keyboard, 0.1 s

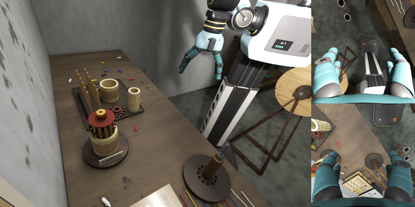R 185 236 494, 0 100 0, 99 0 -14, 112, tips 19 -66 131, 19 66 131, -19 66 131, -19 -66 131. L 715 131 347, 0 100 0, -99 0 14, 112, tips 19 66 131, 19 -66 131, -19 -66 131, -19 66 131. Base. Camera 1390, 7 63 77, 99 -11 0

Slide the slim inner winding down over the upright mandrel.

R> d2 r1 L> d2 B -2 -8 0.5
